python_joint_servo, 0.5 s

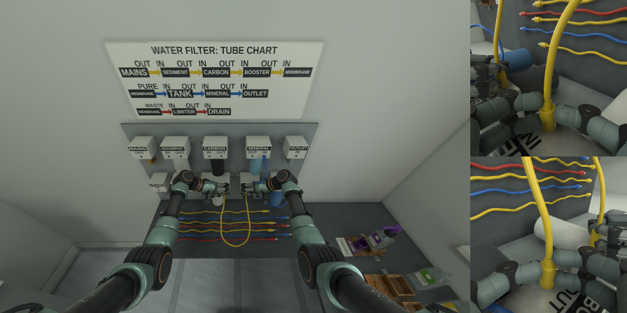R joints 30 -2 60 46 -79 -96, 615 -48 196, 18 73 -66, -13 68 72, 8, tips 0 -14 129, 12 11 130, -12 11 131. L joints 30 -2 61 46 -79 -93, 616 49 195, 19 -73 -66, 8 68 -73, 8, tips 0 13 129, 12 -12 130, -12 -13 130. Torso joints 891. Base. Head 0 41. Camera 136 0 861, 75 0 -66, 0 -100 0
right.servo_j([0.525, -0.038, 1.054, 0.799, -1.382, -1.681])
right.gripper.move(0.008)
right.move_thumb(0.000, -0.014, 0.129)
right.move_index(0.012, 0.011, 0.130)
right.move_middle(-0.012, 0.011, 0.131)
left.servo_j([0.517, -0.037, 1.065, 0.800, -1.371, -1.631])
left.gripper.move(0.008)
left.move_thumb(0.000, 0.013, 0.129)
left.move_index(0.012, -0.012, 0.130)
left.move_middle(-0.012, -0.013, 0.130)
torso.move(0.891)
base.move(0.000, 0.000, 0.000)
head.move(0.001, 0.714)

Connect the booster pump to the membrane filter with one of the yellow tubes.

right.servo_j([0.520, -0.037, 1.067, 0.800, -1.387, -1.680])
right.gripper.move(0.026)
right.move_thumb(0.000, -0.023, 0.130)
right.move_index(0.012, 0.020, 0.131)
right.move_middle(-0.012, 0.022, 0.131)
left.servo_j([0.512, -0.037, 1.077, 0.798, -1.376, -1.629])
left.gripper.move(0.023)
left.move_thumb(0.000, 0.021, 0.130)
left.move_index(0.012, -0.019, 0.131)
left.move_middle(-0.012, -0.020, 0.130)
base.move(-0.001, 0.000, 0.000)
head.move(0.001, 0.716)
